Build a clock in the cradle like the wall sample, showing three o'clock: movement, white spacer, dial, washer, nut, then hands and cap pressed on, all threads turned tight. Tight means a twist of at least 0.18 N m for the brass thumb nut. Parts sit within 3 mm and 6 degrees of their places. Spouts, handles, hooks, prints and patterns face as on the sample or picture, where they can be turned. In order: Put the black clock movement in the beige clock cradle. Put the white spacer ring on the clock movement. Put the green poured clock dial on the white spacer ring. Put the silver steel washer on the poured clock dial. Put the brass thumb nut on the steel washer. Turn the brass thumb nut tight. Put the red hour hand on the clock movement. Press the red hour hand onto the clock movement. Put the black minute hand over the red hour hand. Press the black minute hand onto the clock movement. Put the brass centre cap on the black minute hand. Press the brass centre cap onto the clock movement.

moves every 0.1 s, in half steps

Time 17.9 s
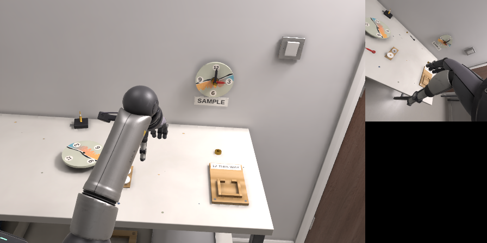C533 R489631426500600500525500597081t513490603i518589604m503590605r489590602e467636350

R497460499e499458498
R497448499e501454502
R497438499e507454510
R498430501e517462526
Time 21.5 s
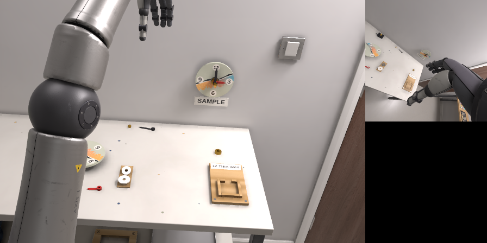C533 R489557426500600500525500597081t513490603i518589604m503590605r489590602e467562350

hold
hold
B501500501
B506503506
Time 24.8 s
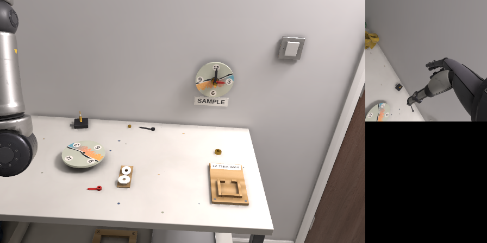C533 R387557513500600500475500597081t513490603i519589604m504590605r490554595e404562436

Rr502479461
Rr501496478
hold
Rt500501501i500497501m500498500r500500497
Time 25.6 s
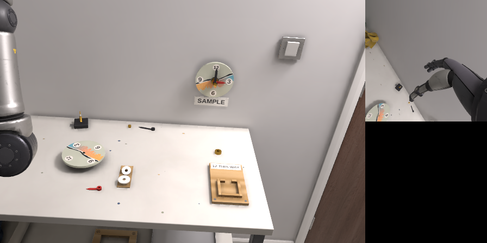C533 R387561515500600500475500597071t513497604i520581606m505580605r492533555e404561434

R524614552m500499500
R527628557500502500500t500499499
R529634557t500501499
R528638555t499500500m500499500
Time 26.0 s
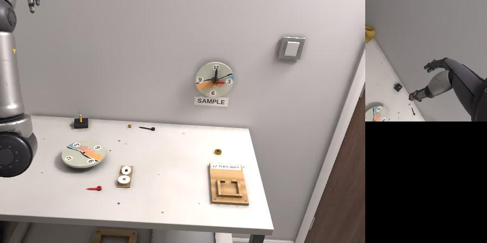C533 R392580524500600500475500597069t513497605i520579606m505580605r492533555e406559432

R526640552t500514502i500493501m500492500r500500499
R525640550500502498500t500502500i500499500m500499500r500501500
R525640548t501513500i500495500m500494499r500500499
R523642548t500495499i500504499m500504500r500500501
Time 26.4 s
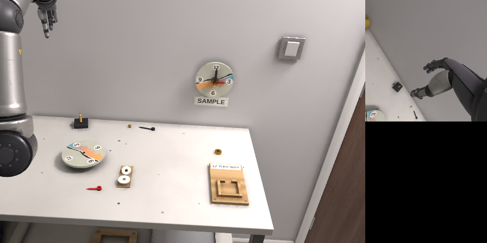C533 R396602533500600499476501597058t513505606i520575606m505576605r492534555e407561437

R521642545
R522642543502502500500
R522642543t500497499
R522644541
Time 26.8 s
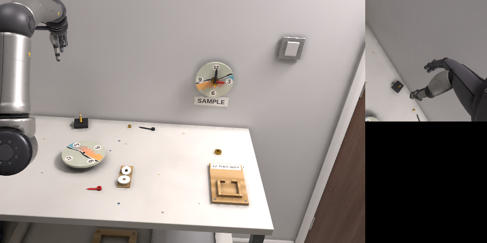C533 R400625540500600500477500597066t513500605i520579605m505579605r492534556e410567445

R520644541
R520644541
R521644539
R519644538
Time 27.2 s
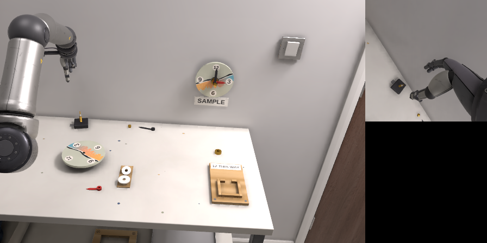C533 R403648547500600500477500597067t513500604i520579605m505579605r492534556e414576456

R519642538
R519642537500502500500
R516628530
R512608521
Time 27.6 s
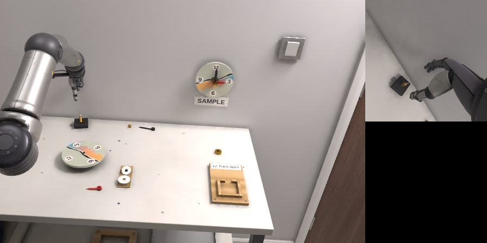C533 R407671553500600499477501597067t513500604i520579605m505579605r492534556e417591466

R506582511
R503562505
R500540500
R500522500
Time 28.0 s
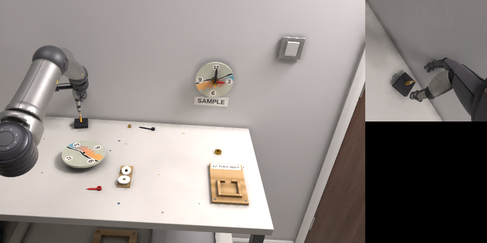C533 R407683555500600499478501597067t513500604i520579605m505579605r492534556e418600470

hold
hold
hold
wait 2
R498498498 E496501
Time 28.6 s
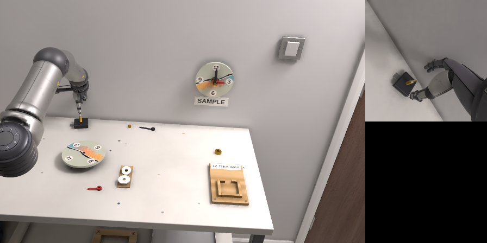C533 R408684555500600500477500597066t513500604i520579605m505579605r492534556e418601470

E478506
E448515
E413524
E383533
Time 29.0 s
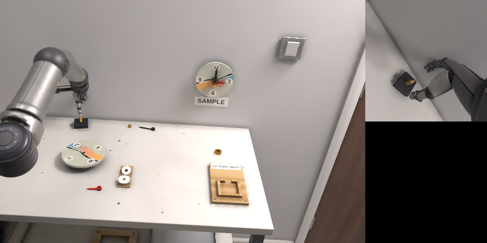C533 R408684555500600500478500597067t513500604i520579605m505579605r492534556e418601470

R498498498 E365538
E361539
Rm500501499 E372536
E398528
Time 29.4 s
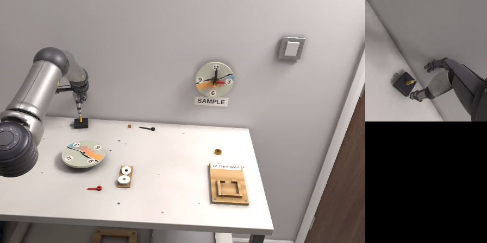C533 R408684555500600500478500597066t513500604i520579605m505579605r492534556e418601470

E434518
Rm500502500
hold
hold
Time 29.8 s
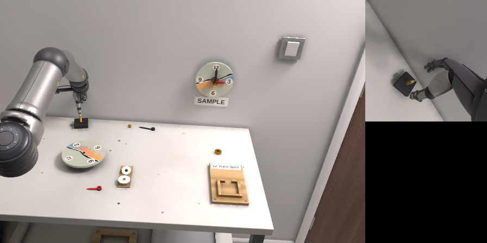C533 R408684555500600500478500597067t513500604i520579605m505579605r492534556e418601470

hold
Rm500501500
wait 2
R497506500
R497516500
R497532500m500501500
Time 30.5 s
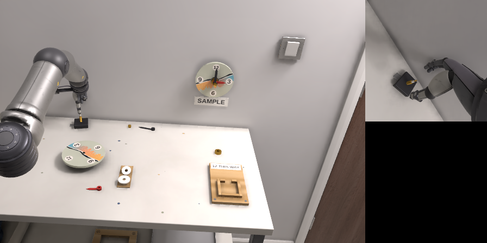C533 R407685555500600500478500597067t513500604i520579605m505579605r492534556e418601470

R497548500
R497558500
R499562499
R499560499
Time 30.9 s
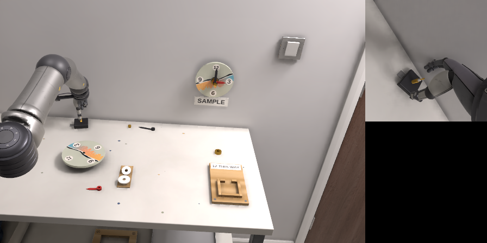C533 R407693555500600500478500597067t513500604i520579605m505579605r492534556e418607472

R499554499
R499544499
R499534499
R499520499
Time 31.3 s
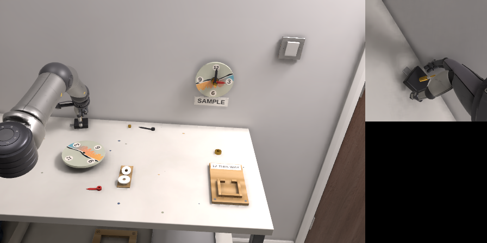C533 R407701555500600500477500597067t513500604i520579605m505579605r492534556e419613473

hold
hold
hold
Rt500503500i500497500m500498500
Rt500506500i500494500m500495500
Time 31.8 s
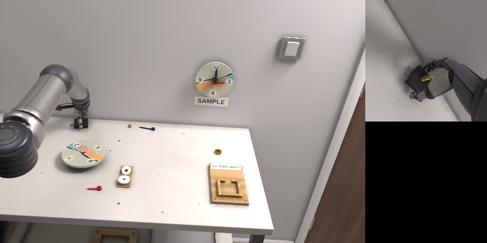C533 R407702555500600500478500597064t513501604i520577605m505578605r492534556e419614473

Ri500494500
Rt500506500i500494500m500495500
R499498499t500505500i500494500m500495500
Rt500501500i500499500m500495500
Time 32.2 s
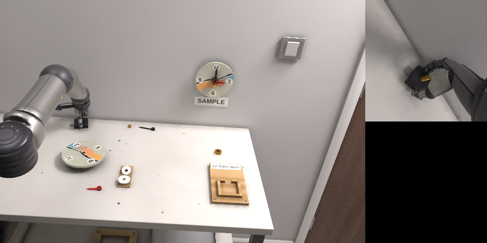C533 R407702555500600500478500597053t513506604i520572605m505572605r492534556e419615473

Rm500495500
Rt500508500i500497500m500498500r500500499
Rt501517499i500492500m500495499r500500497
Rt501525497i499489499m500491498
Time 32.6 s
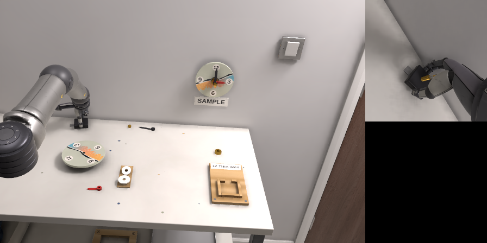C533 R407702555500600500478500597051t513507604i520571605m505572605r492534554e418615473

Rt501523497i499489499m500490498
Rt501523497i499487499m500489498r500500498
Rr500500498
Rr500500498
hold
Rt502523496i499488499m499489498r500500498
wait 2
Rr500501498
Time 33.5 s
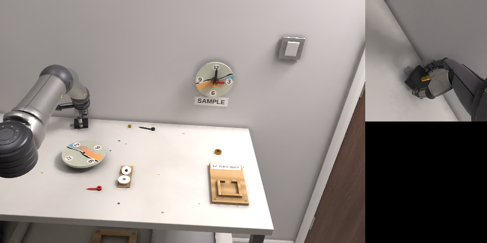C533 R407702555500600500478500597051t512508604i520571605m505571605r492534548e418615473

hold
R499496496
hold
Rt503523497r500501499
hold
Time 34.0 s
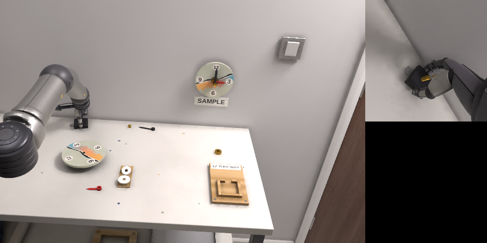C533 R407702555500600500478500597051t513508604i520571605m505571605r492535547e419614473

hold
R497482497
R500466497
R507438493
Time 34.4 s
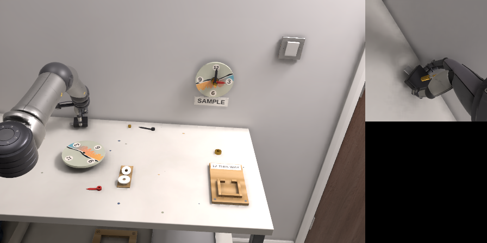C533 R407699555500600500478500597051t513508605i520571605m505571605r492536547e419613473

R519420485500502500500
R547420468500516500500
R576438449500530500500t501523496r500501500
R603462434500540500500
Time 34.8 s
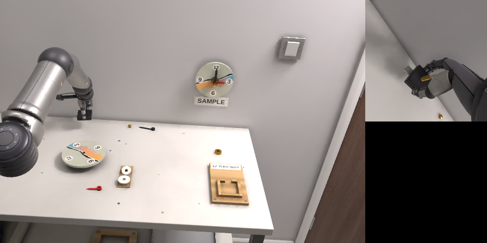C533 R415688550500600500487500599051t513508604i520571605m505571605r492536547e421600469

R617480426500544500500
R625490422500546500500
R626494421500546500500
R626496421499546499500
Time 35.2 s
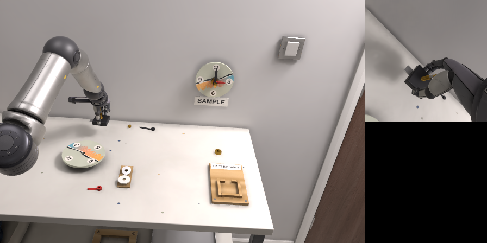C533 R435687539499600500511500599051t513508604i520571605m505571605r492537547e428590464

R626496421499546499500
R626498421499546499500
R626498421500546500500t500523497
R626498421500544500500
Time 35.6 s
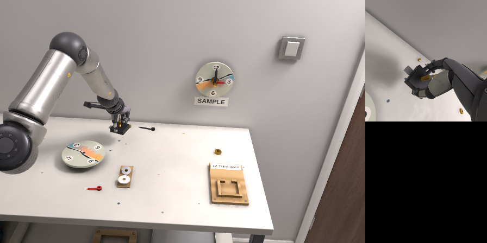C533 R455687526499600500536500593051t513508604i520571605m505571605r492537547e434586459

R626496421499544499500
R625496419499544499500
R625496422499546499500
R625498422500546500500
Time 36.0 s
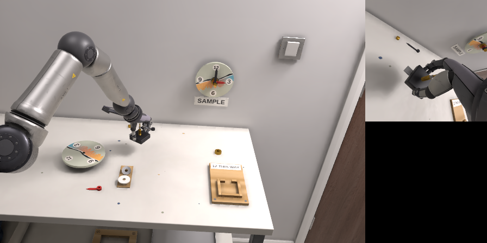C533 R475687514499600500557500582051t512508605i520571605m505571605r492537547e441583455

R625498422500546500500
R626498421499544499500
R626496421500546497500
R626496421500546497500
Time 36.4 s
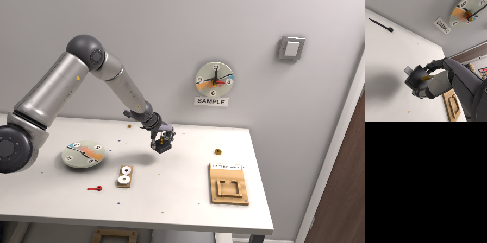C533 R496687502500600500576500565051t512508605i520571605m505571605r492537547e446584452

R625496422501546499500
R625498422500544500500
R627498422500544500500
R626498421499544499500
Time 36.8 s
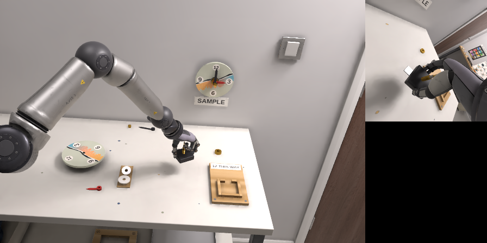C533 R516687490499600500589501545051t512508605i520571605m505571605r492537547e451587451

R625498422499546499500e524554516
R625496422499546499500e524564519
R626496423500546497500e526576519
R625496422501544499500e537586512
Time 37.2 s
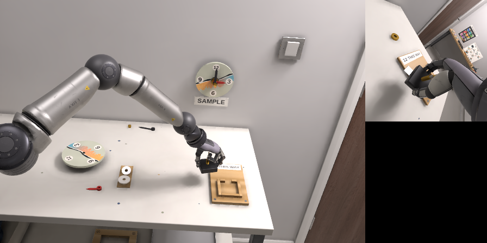C533 R536687477499600500598501521051t512508605i520571605m505571605r492537547e456596453

R620498426501542499500e541592502
R602508436500536500500e544594494
R577520451499528499500e543586487
R547532468499518499500
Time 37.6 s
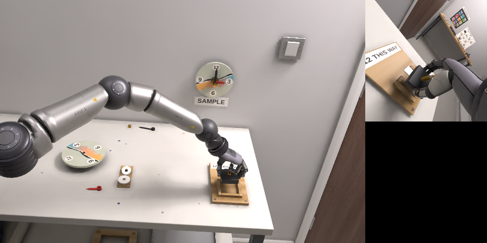C533 R552689468499600500600501502051t512508605i520571605m505571605r492537547e462611453

R523536483
R507528493
Rt503523496
hold
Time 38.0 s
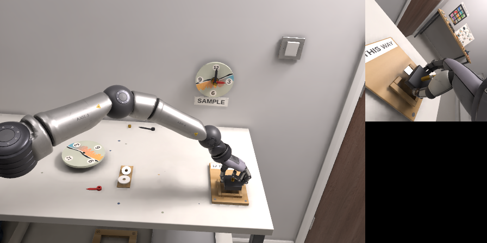C533 R554693467500600500600500499051t513508604i520571605m505571605r492537547e464617452

R496500498501500499500
R496498498
hold
hold
hold
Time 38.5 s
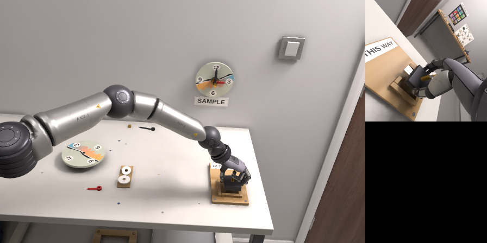C533 R554693466500600500600500499051t513508604i520571605m505571605r492537547e464616452

hold
Rt500523497
R497496500
hold
hold
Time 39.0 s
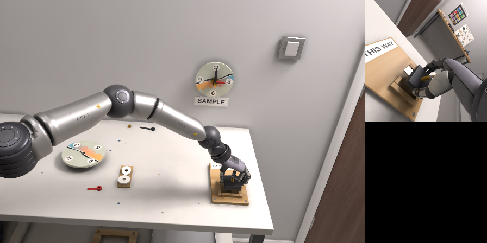C533 R554693467500600500600500499051t512508605i520571605m505571605r492537547e464616452

R497498500
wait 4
R491502503510500493500
R487508504517502486500
R486512505519502485500
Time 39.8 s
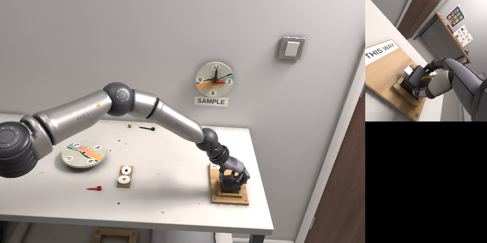C533 R553694467504600506600496498051t512508605i520571605m505571605r492537547e464615452

R489512500
R490508496507500493500
R490504493503500497500
R492502494499500501500
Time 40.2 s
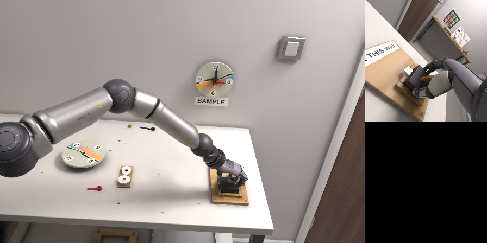C533 R552696467508599510600492498051t512508605i520571605m505571605r492537547e465611450

R494500497496500504500
R500504500490500510500t503523496
R501506504487500515500
R501508504487500512500
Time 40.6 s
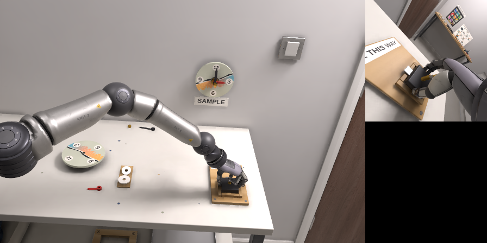C533 R552697467502600505600498498051t513508604i520571605m505571605r492537547e464615452

R501508504490500510500
R500506503
R500504500
hold
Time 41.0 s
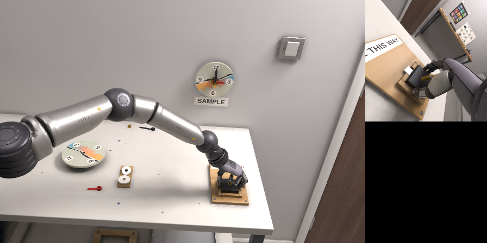C533 R553698468499600501600501498051t513508604i520571605m505571605r492537547e464619452

hold
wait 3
Rt500512499i499494500m500495499
Rt500501500i500500501m500500501
Rt500499500i500502500m500502500
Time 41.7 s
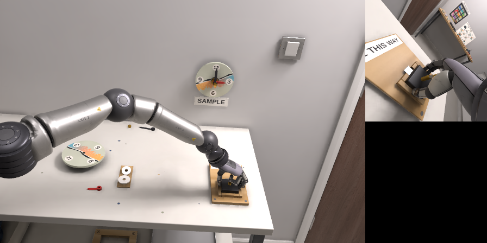C533 R553698468499600501600501498052t513507604i520572606m505571605r492537547e464619452

Rt500498500i500503500m500503500
Rt500497500i500504500m500504500
Rt500494500i500505500m500507500r500499502
Rt500496500i500503500m500507500r500499504
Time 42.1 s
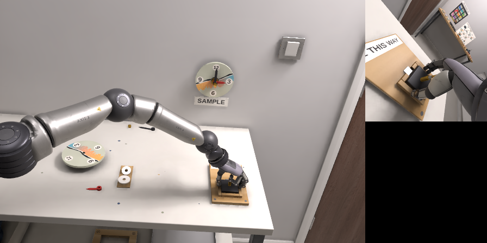C533 R553698468499600501600501498060t513503604i520576606m505575605r492536547e464619452

Rm500506500r500499504
Rm500504500r500499505
Rm500499500r500499504
Rt500501500m500497500r500499504
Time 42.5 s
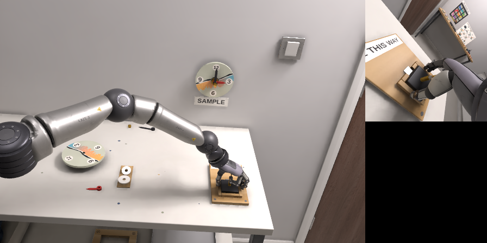C533 R553698468499600501600501498066t513501604i520577606m505581605r492535553e464619452

hold
Rm500498500
hold
R497498500
R497488500
R497470500
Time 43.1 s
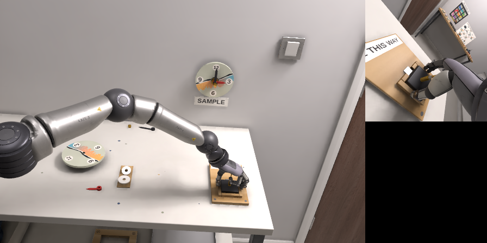C533 R553698468499600501600501498064t513501604i520577606m505578605r492534555e464619452

R497440500m500499500
R494406500
R473396501500498500500
R438404502500496500500
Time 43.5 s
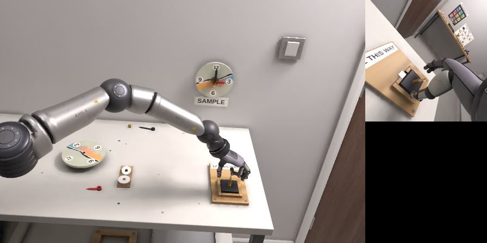C533 R552687468499600501600501499063t513501604i520577606m505577605r492534555e462611453

R400432502497492500500
R370460503497490500500
R354482504497488500500
R346496504497486500500
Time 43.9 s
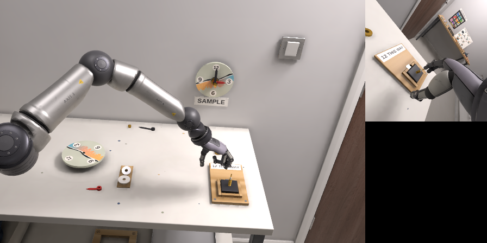C533 R535679469500600501600500503063t513501604i520577606m505577605r492534555e450593456

R343504504499486501500
R341506505499486501500
R341510505500486500500
R344512505500486500500
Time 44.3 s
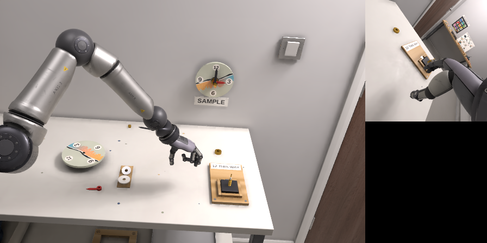C533 R510680470500600500599500511063t513501604i520577606m505577605r492534555e439580453

R344516505500486500500
R346520504499486501500e444468490
R346526504499488501500e445478497
R347530505499488501500
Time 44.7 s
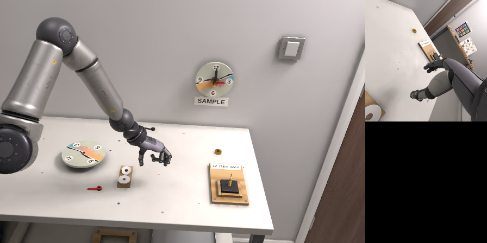C533 R486683471500600500598500519063t513501604i520577606m505577605r492534555e429574451

R363536504500488500500
R388542502500490500500
R424548501
R456548501
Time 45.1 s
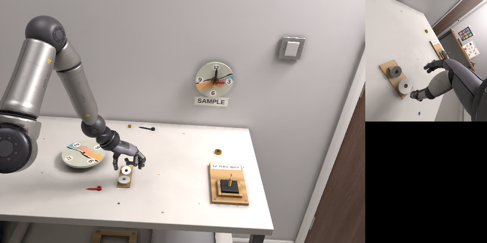C533 R467689472500600500597500524063t513501604i520577606m505577605r492534555e424575454

R480540500
R492524500
R497512500
hold
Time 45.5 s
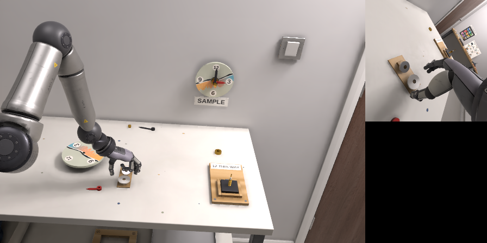C533 R464694472500600500597500524063t513501604i520577606m505577605r492534555e426579457

hold
hold
R499498499
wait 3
R499508499t500505500i500497500m500496500
R497518497t500506500i500496500m500495500
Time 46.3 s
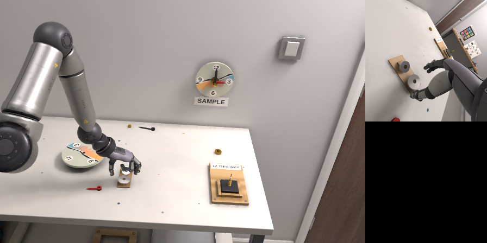C533 R464695472500600500597500524061t513502604i520577606m505576605r492534555e426579457

R497530497m500495500
R497536497i500496500
R499532499t500506500i500498500m500497500
R499528499t500501500i500498500m500499500
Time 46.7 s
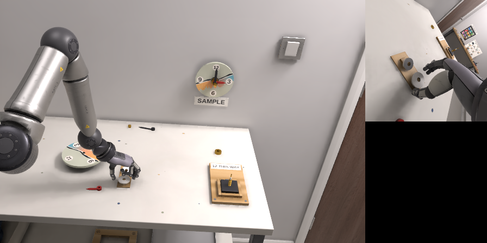C533 R464700471500600500597500524051t513508604i520572606m505571605r492534555e429583459

Rt500499500
hold
hold
hold
Rt500505500i500497500m500496500
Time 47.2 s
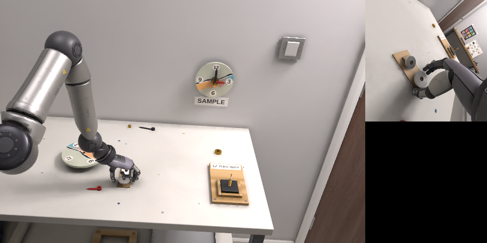C533 R464702471500600500597500524051t513508604i520571606m505571605r492534555e431585460

Ri500496500m500495500
Rt500505500i500496500m500495500
Rt500504500i500495500m500495500
Rt500504500i500495500m500495500
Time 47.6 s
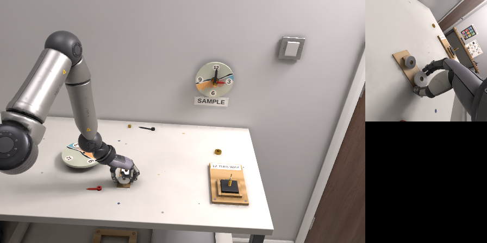C533 R464702471500600500597500524040t513513604i520566606m505565605r492534555e431585460

Rt500504500i500495500m500495500
Rt500504500i500494500m500495500
Rt500499500i500494500m500495500
Rt500502500i500498500m500499500
